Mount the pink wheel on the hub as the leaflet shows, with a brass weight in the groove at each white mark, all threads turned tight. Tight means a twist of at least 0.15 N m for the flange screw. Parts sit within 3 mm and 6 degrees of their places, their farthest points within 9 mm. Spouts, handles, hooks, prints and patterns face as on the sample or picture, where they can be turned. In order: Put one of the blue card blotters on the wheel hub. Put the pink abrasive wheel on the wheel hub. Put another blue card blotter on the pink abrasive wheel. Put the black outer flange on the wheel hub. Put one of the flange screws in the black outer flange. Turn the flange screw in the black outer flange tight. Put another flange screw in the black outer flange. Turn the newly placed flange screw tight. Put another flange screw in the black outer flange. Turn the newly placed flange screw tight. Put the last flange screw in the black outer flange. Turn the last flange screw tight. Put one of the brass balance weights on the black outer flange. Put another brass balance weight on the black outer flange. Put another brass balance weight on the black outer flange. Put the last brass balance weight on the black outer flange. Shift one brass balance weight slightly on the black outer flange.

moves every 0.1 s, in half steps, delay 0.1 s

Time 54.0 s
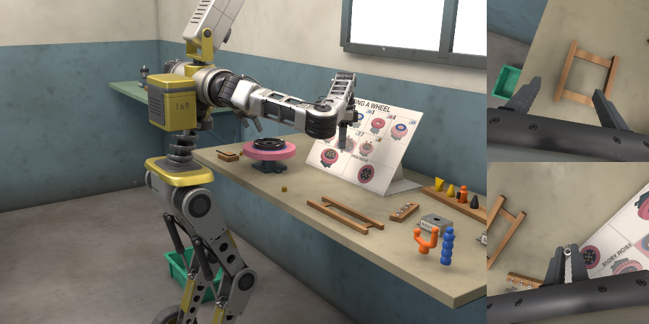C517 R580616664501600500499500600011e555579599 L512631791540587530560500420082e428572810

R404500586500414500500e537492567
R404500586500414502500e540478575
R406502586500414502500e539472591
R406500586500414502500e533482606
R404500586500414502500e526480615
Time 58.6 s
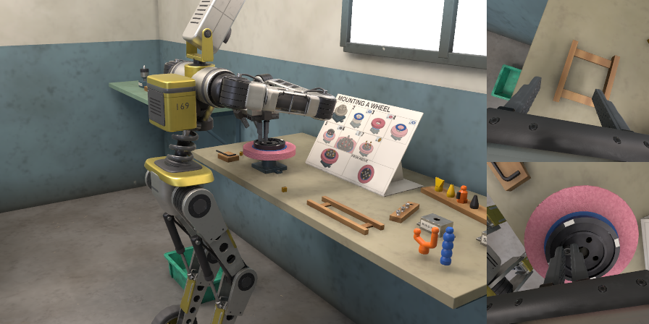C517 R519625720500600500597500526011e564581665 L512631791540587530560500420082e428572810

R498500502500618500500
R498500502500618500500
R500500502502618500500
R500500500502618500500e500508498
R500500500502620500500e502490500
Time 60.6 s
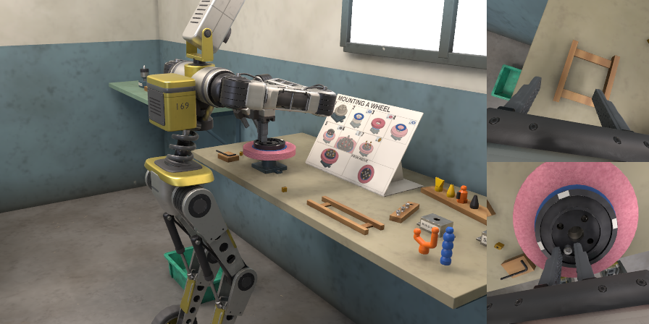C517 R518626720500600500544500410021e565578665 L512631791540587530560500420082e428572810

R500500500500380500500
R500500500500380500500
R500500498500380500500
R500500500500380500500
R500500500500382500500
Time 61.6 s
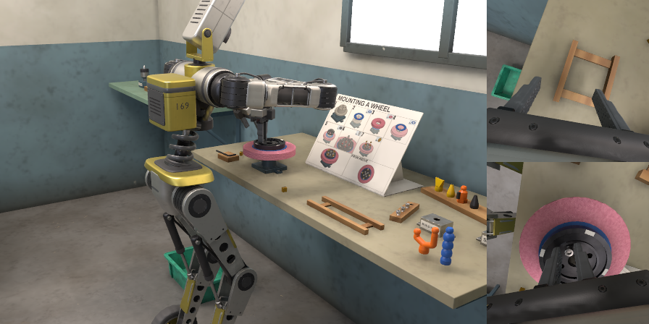C517 R518626720500600500533500594021e565573666 L512631791540587530560500420082e428572810

R500500500500382500500
R500500500500382500500
R500500500500380500500
R500500500498380500500
R500500500498380500500
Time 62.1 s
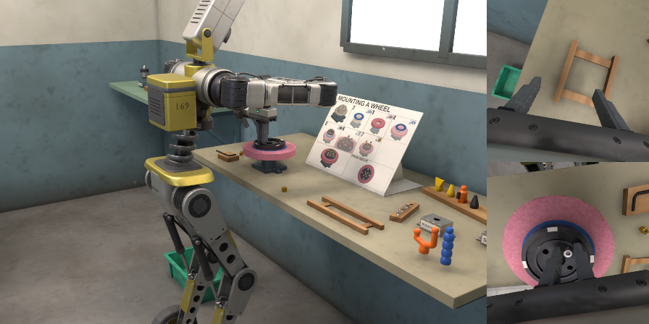C517 R518626720500600500430500571021e566571665 L512631791540587530560500420082e428572810

R500500500500380500500
R500500500500382500500
R500500500500382500500
R500500500500388500500
R500500500500430500500
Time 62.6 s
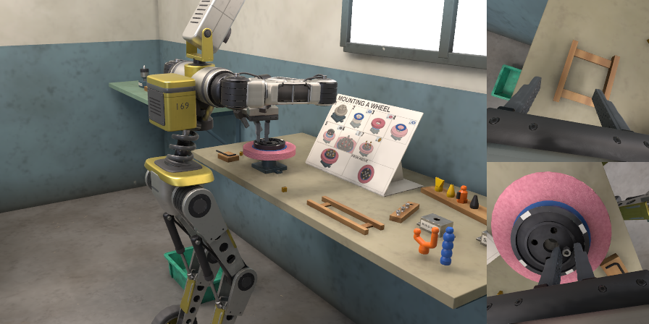C517 R518626720500600500405500469021e566569666 L512631791540587530560500420082e428572810

R500500500500476500500
hold
R500500500500500500500
hold
R500500500500508500479
R500500500500550500500
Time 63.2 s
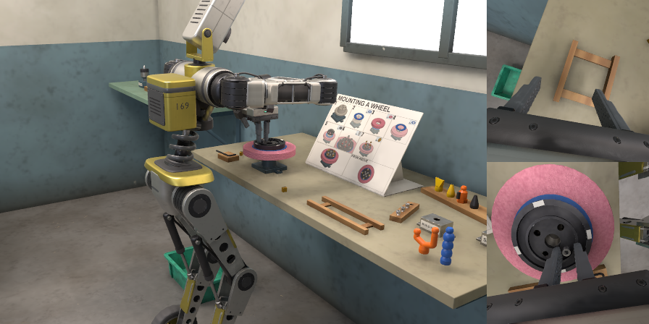C517 R518626720500600500413500450021e566569665 L512631791540587530560500420082e428572810

R500498500500594500500
R498498498500614500500
R498498498500620500500e500502500
R498498498500620502500
R498498498500620502500
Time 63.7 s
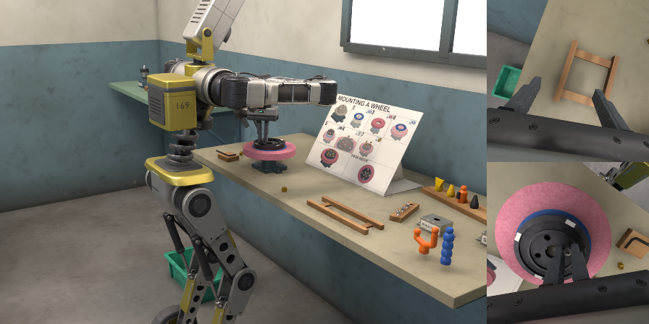C517 R519626720501600500407501538012e566570666 L512631791540587530560500420082e428572810

R498498498500620500500
R498498498500620500500
R498498498500620500500e500498502
R498498498500620502500 Le498496502
R498498498500620500500
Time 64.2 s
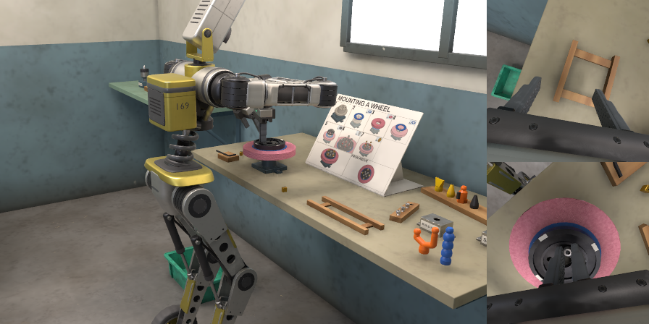C517 R519626720501600500493500600012e565571666 L512632791540587530560500420082e428572810

R498496498500620500500 L500498500
R498496498502620500500
R498496498502620500500
R498496498500618500500
R498496498500618502500
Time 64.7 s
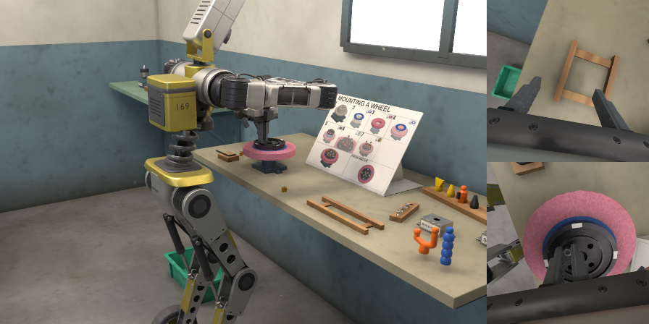C517 R519626720501600500587499550012e565573665 L512632791540587530560500420082e428571810

R498496498500620500500
R498496498500620500500
R498496498500620500500
R498496498500620500500
R498496498500618500500
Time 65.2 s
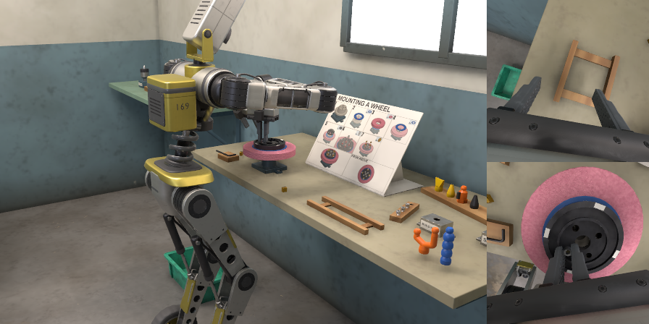C517 R519626720501600500583499444012e565575665 L512632791540587530560500420082e428571810

R498496498500618500500
R498496498500620500500
R498496498500620500500
R498496498502620500500
R498496498500612500500
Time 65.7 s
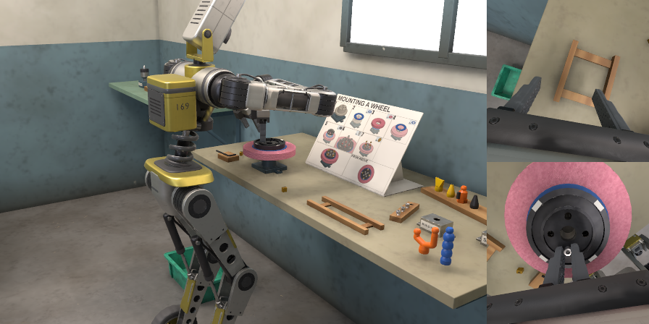C517 R519626720500600500487500401012e565578665 L512632791540587530560500420082e428571810

R498496498500570500500
R498496498500526500500
hold
hold
R498496498500450500510
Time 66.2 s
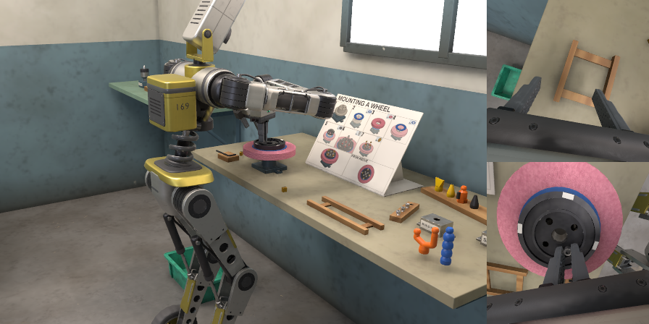C517 R519626720501600500447500416012e564580665 L512632791540587530560500420082e428571810

R498496498500400500508
R500498500500380500500
R500500500498380500500
R500500500498382500500
R500500500500382500500
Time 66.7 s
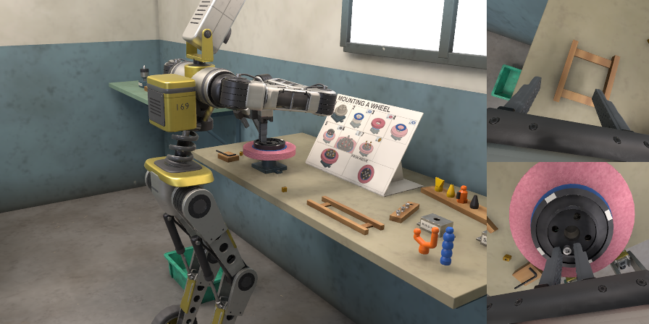C517 R519625720500600500535499406020e565577665 L512632791540587530560500420082e428571810

R500500500500380500500
R500500500500380500500
R500500500500380500500
R500500500500380500500
R500500500500382500500
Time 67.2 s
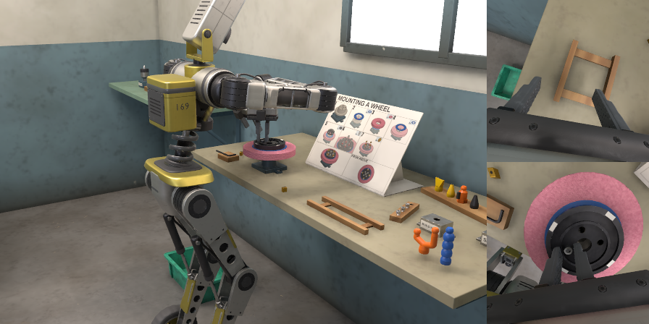C517 R519626720501600500598500480020e565575665 L512632791540587530560500420082e428571810

R500500500498382500500
R500500500498380500500
R500500500500380500500
R500500500500380500500
R500500500500382500500
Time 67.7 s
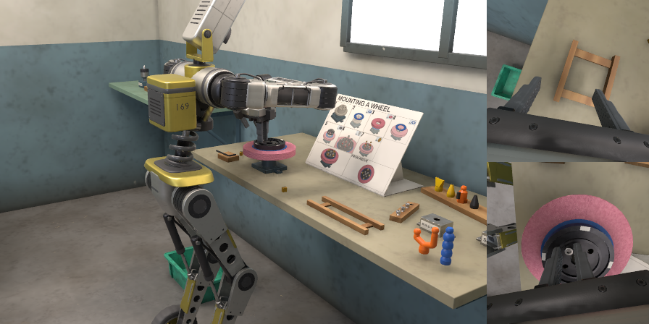C517 R519626720501600500552500586020e565573665 L512632791540587530560500420082e428571810

R500500500500382500500
R500500500500380500500
R500500500498380500500
R500500500498382500500
R500500500500382500500
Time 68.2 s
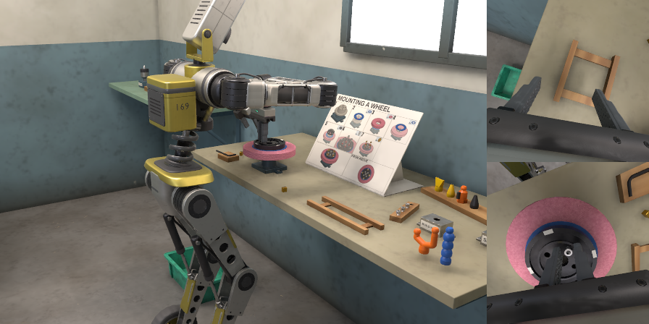C517 R519626720500600500455500590020e566571665 L512632791540587530560500420082e428571810

R500500500500380500500
R500500500500380500500
R500500500498380500500
R500500500498380500500
R500500500500390500500
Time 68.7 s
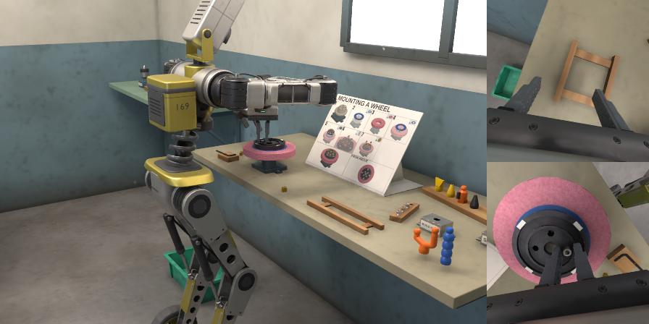C517 R519626720500600500401500488020e566570665 L512632791540587530560500420082e428571810

R500500500500432500500e500492500
R500498500500474500500 Le496502501
R500500500
hold
R500498500500510500480
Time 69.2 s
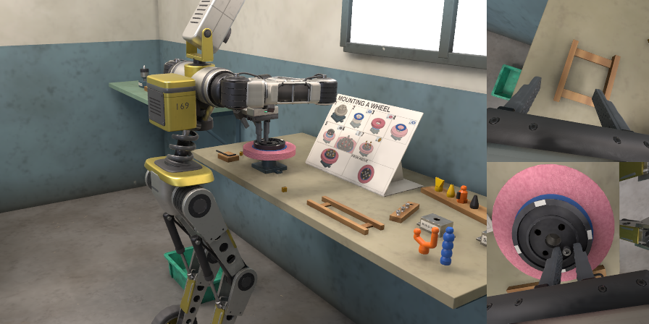C517 R519626720500600500415500448020e566569666 L512632791540587530560500420082e428571810

R500500500500550500500
R498500500500594500500
R498500500500616500500
R498500500500620500500
R498500500502620500500
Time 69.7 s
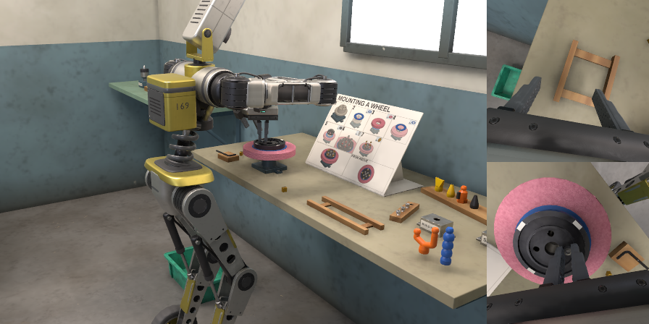C517 R519626720500600500401500515012e566570666 L512632791540587530560500420082e428571810

R500500500502618500500e500498500
R500500500500618500500
R500500500500620500500
R500500500500620500500
R502500500500620500500
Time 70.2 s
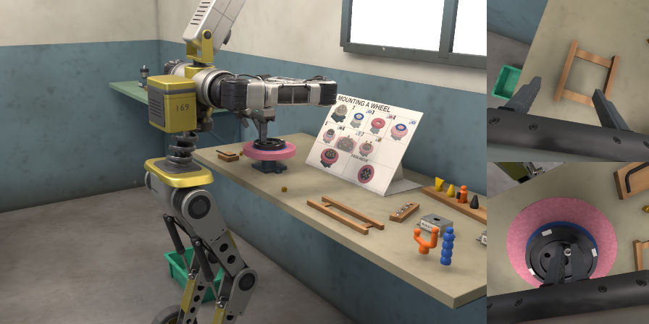C517 R519626720500600500460500592011e566570666 L512631791540587530560500420082e428572810

R502500500500620500500
R502500500500620500500
R502500500500620500500
R502500498500620500500
R502500498500620498500
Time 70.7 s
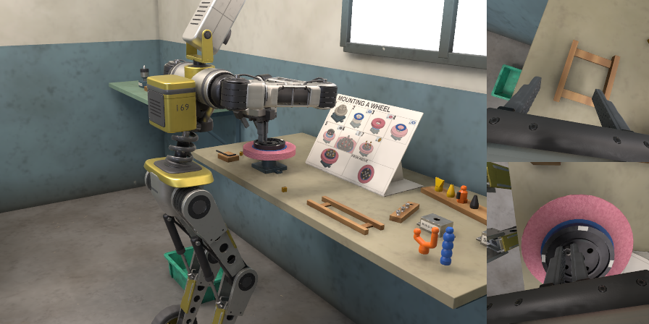C517 R519626720500600500573500568010e566572665 L512632791540587530560500420082e428572810

R500500498500620498500
R500500498500618500500
R500498498500618500500
R500498498500620500500
R500498498500620500500
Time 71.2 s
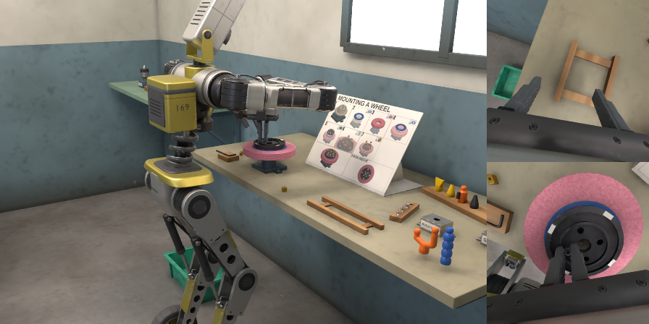C517 R519626721500600500593500464010e565574665 L512632791540587530560500420082e428572810

R500498498500618500500
R498498498500618500500
R498498498500620500500
R498498498500620500500
R498498498500620500500
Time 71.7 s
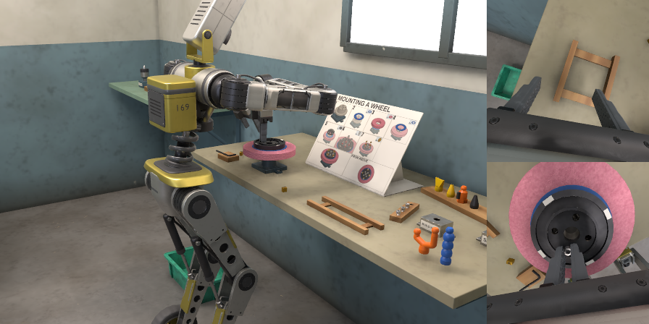C517 R519626720500600500519500402010e565577665 L512632791540587530560500420082e428572810

R498498498500610500500
R498498500500570500500
hold
hold
hold
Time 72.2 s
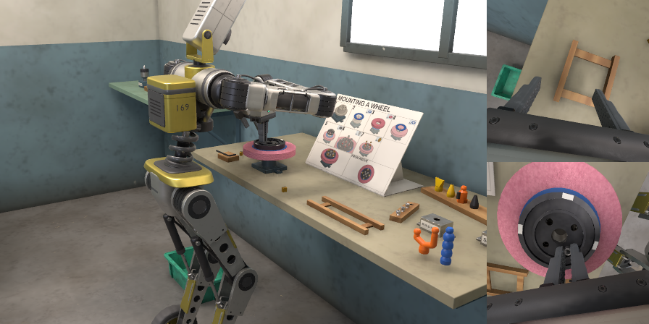C517 R519626720501600500446500416010e565579665 L512632791540587530560500420082e428572810

R498498500500450500510
R498498500500400502500
R498498500500382500500
R502500500500382500500
R500500500500380500500
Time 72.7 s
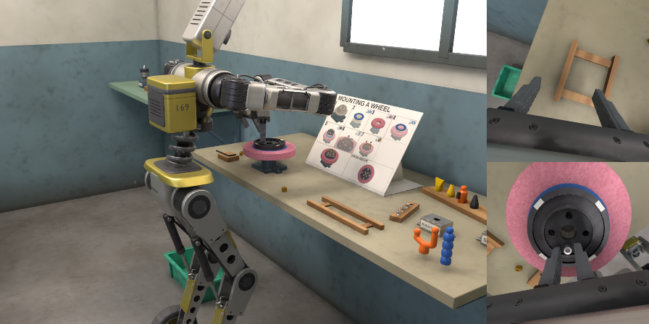C517 R519625720500600500501500400020e565577665 L512631791540587530560500420082e428572810

R500500500500380500500
R500500500500380500500
R502500500500380500500
R502500500500382500500
R500500500500382500500
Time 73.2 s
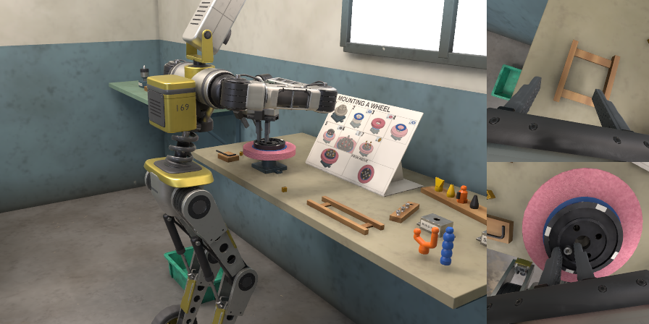C517 R519625720500600500595500468020e565575665 L512632791540587530560500420082e428572810

R500500500500380500500
R500500500500380500500
R500500500500380500500
R500500500500380500500
R500500500500382500500
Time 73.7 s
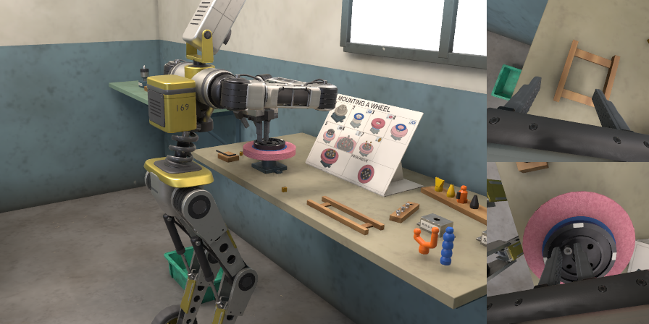C517 R519625720500600500570500572020e566573665 L512632791540587530560500420082e428572810

R500500500500382500500
R500500500500380498500
R500500500500380498500
R500500500498380500500
R500500500498380500500
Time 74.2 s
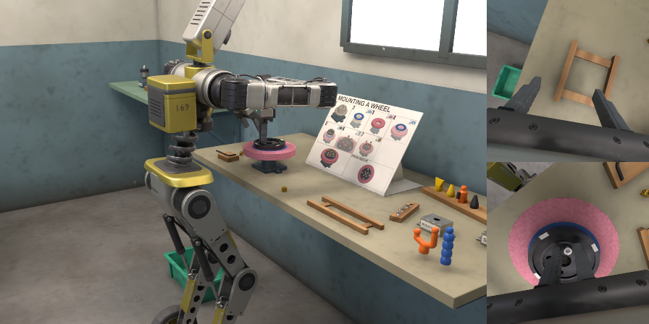C517 R519626720501600500466500594020e566572665 L512632791540587530560500420082e428572810

R500500500500380500500
R498500500500382500500
R500500500500382500500
R500500500498380500500
R500500500498380500500
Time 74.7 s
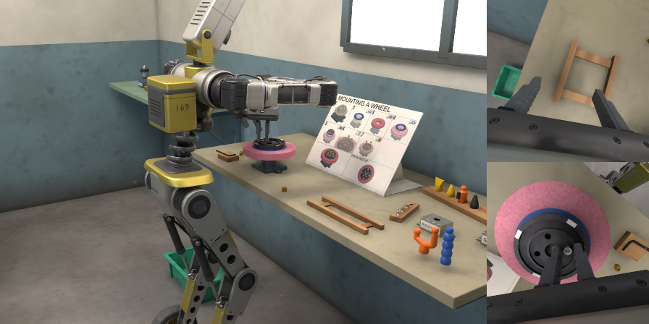C517 R519626720500600500401500511020e566570665 L512632791540587530560500420082e428572810

R500500500500388500500
R500500500500430500500
hold
R500500500500496500500
hold
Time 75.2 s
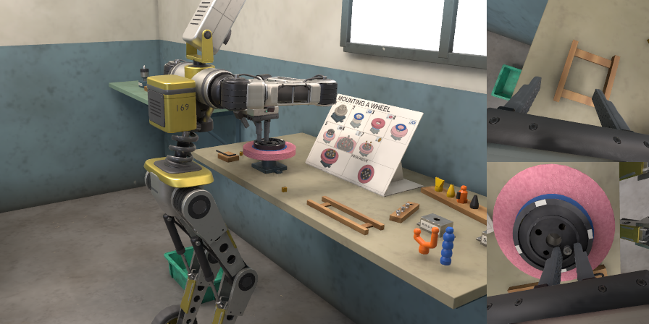C517 R519626720500600500414500448020e566570666 L512632791540587530560500420082e428572810

hold
R500500500500550500480
R500500500500600500500
R500500500500618500500
R500500500500620500500e500498500
R500500500500620500500
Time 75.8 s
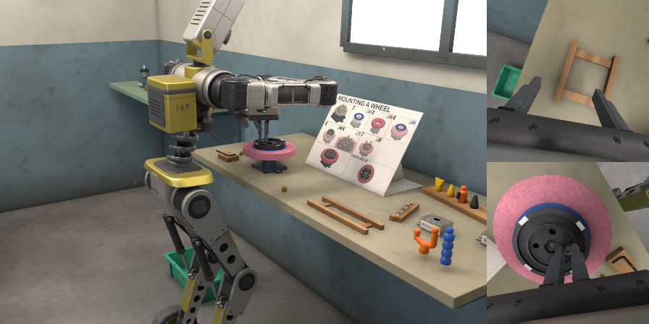C517 R519626720500600500400500504011e566571665 L512632791540587530560500420082e428572810

R500500500500620500500
R500500500500620500500
R500500500500620498500
R500500500500620498500
R500500500502620500500
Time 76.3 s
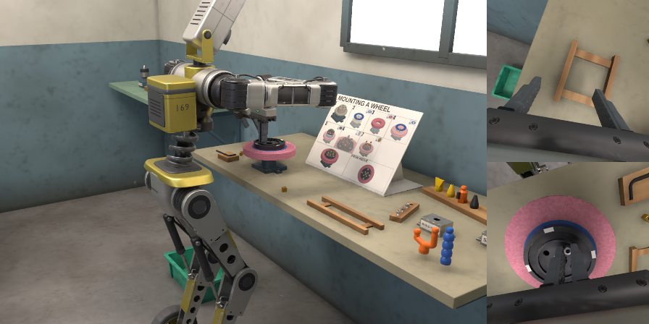C517 R519626720500600500451500587010e566571666 L512632791540587530560500420082e428572810

R500500500502618500500
R500500500500618500500
R500500500500620500500
R500500500500620500500
R500498500500620500500
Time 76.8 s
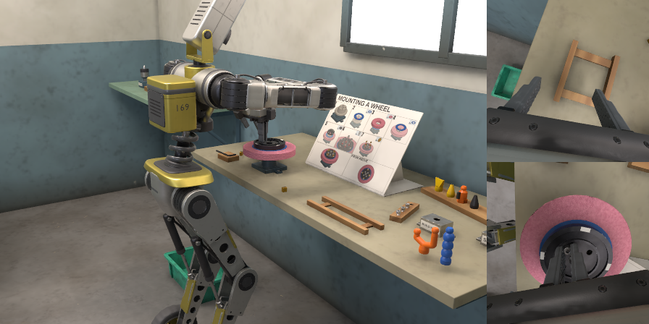C517 R519626720500600500565500576010e566573665 L512632791540587530560500420082e428572810

R500498500500620500500
R500498500500620500500
R500498500500620500500
R500498500500620500500
R500498500500618498500
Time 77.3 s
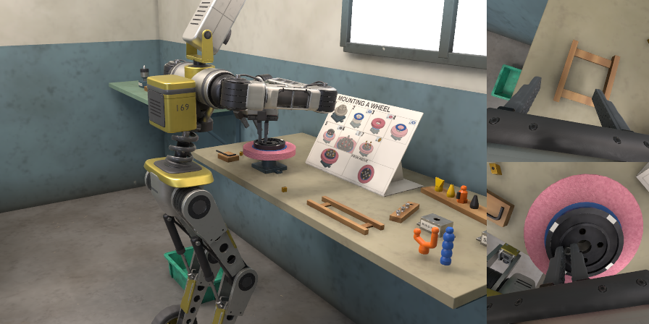C517 R519626720500600500596500474010e565575665 L512632791540587530560500420082e428572810

R500498500500618498500e500498502
R500498500502620500500
R500498500502620500500
R500498500500620500500
R500498500500620500500
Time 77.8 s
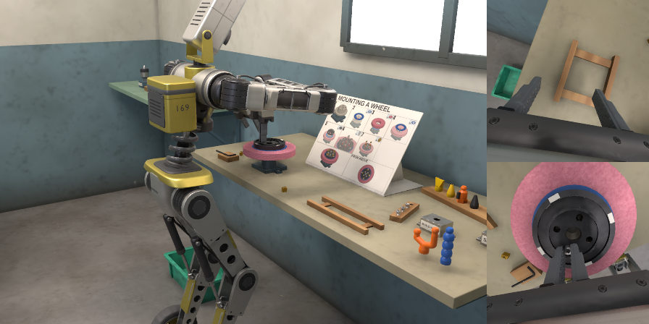C517 R519626720500600500529500404010e565577665 L512632791540587530560500420082e428572810

R500498500500612500500
R500498500500570500500
hold
R500498500500504500500
hold
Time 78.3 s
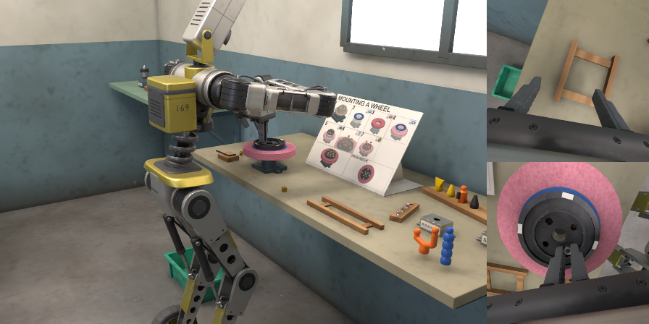C517 R519626720500600500446500416010e565579665 L512631791540587530560500420082e428572810

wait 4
R500496500
hold
hold
R500496500500450500510
R500496500500402500500
R500498500500384500500
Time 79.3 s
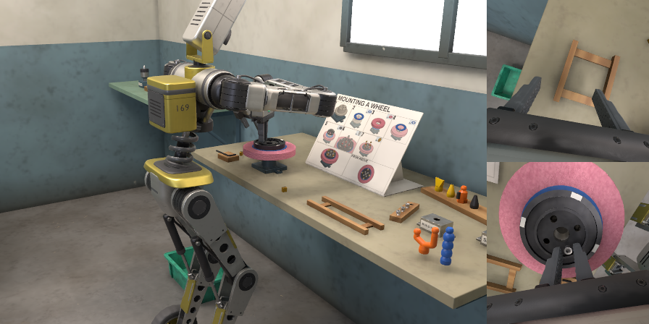C517 R519626720500600500458500409019e565579665 L512632791540587530560500420082e428572810

R500502498500384500500
R500502500500384500500
R500500500500384500500
R500500500500382500500
R500500500500382500500
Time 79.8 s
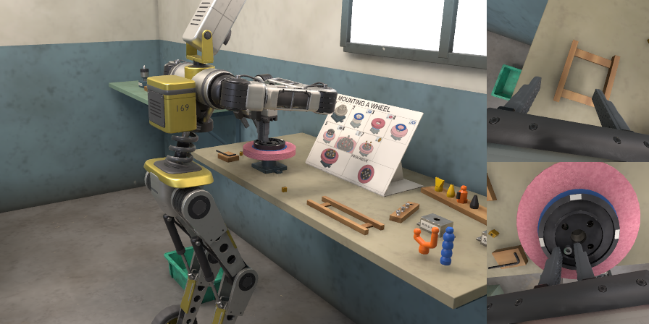C517 R519625720500600500561500421020e565576665 L512632791540587530560500420082e428572810

R500502500500384500500
R500500500500384498500
R500500500500382498500
R500500500498382500500
R500500500498384500500
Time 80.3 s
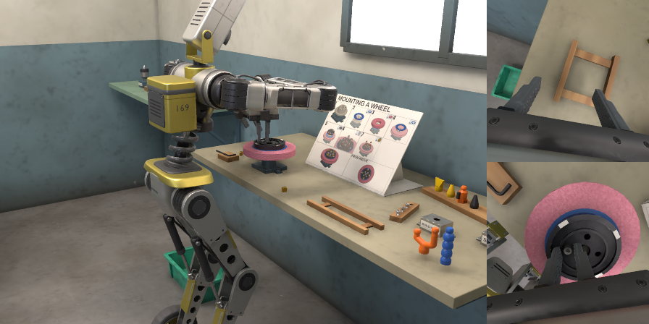C517 R519626720501600500596499529020e565574665 L512632791540587530560500420082e428572810

R500500500500384500500
R500500500500382500500
R500500500500382500500
R500500500500384500500
R500500500498384500500
